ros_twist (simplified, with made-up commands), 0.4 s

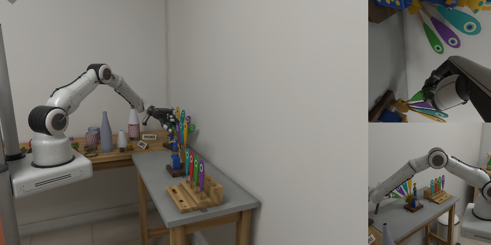R 733 -1 183, -27 -85 -44, 95 -31 2, 0, tips 20 55 176, 33 74 178, 9 77 177, -14 61 79, -31 59 72. Base. Camera -216 -1137 578, 66 72 -23, 74 -67 0

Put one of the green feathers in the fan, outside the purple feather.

twist: {linear: {x: 0.013, y: -0.004, z: -0.009}, angular: {x: 0.00, y: 0.00, z: 0.00}}
gripper: {position: 0.000}
thumb: {thumb_x: 0.000, thumb_y: 0.000, thumb_z: 0.000}
index: {index_x: 0.000, index_y: 0.000, index_z: 0.000}
middle: {middle_x: 0.000, middle_y: 0.000, middle_z: 0.000}
ring: {ring_x: 0.000, ring_y: 0.000, ring_z: 0.000}
little: {little_x: 0.000, little_y: 0.000, little_z: 0.000}
cmd_vel: {linear: {x: 0.000, y: 0.000}, angular: {z: 0.000}}
